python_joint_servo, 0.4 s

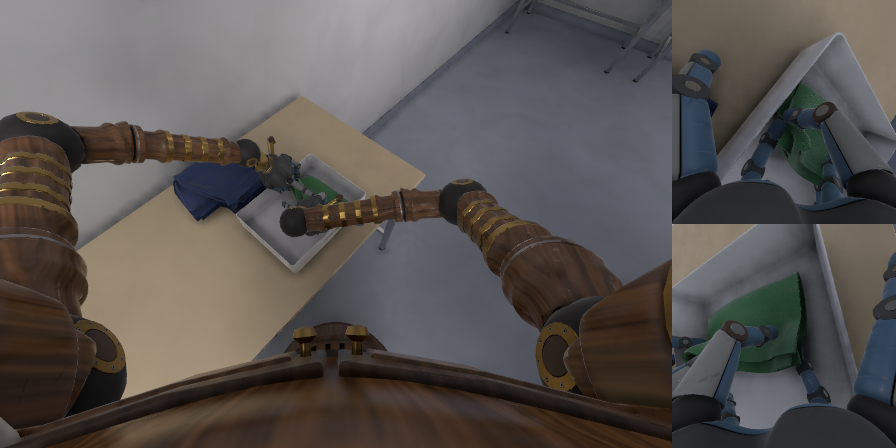R joints 17 53 -110 99 16 -96 -69, 601 31 845, 55 -24 -80, -77 23 -60, 30, tips 0 -25 179, 146 0 157, 0 25 179, -146 0 158. L joints 39 81 -128 88 75 -25 -163, 742 139 850, 29 -37 -88, 66 -60 46, 2, tips 0 12 175, 115 0 177, 0 -10 174, -123 0 175. Torso joints 479. Base. Camera 103 0 1704, 46 -2 -89, -3 -100 0
right.servo_j([0.299, 0.920, -1.923, 1.720, 0.277, -1.678, -1.197])
right.gripper.move(0.030)
right.move_thumb(0.000, -0.025, 0.179)
right.move_index(0.146, 0.000, 0.157)
right.move_middle(0.000, 0.025, 0.179)
right.move_ring(-0.146, 0.000, 0.158)
left.servo_j([0.675, 1.410, -2.227, 1.540, 1.307, -0.431, -2.852])
left.gripper.move(0.002)
left.move_thumb(0.000, 0.012, 0.175)
left.move_index(0.115, 0.000, 0.177)
left.move_middle(0.000, -0.010, 0.174)
left.move_ring(-0.123, 0.000, 0.175)
torso.move(0.479)
base.move(0.000, 0.000, 0.000)

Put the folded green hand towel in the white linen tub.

right.servo_j([0.278, 0.915, -1.912, 1.726, 0.278, -1.700, -1.189])
right.gripper.move(0.039)
right.move_thumb(0.000, -0.029, 0.179)
right.move_index(0.145, 0.000, 0.158)
right.move_middle(0.000, 0.030, 0.179)
right.move_ring(-0.146, 0.000, 0.157)
left.gripper.move(0.000)
left.move_thumb(0.000, 0.008, 0.173)
left.move_middle(0.000, -0.005, 0.171)
left.move_ring(-0.129, 0.000, 0.171)
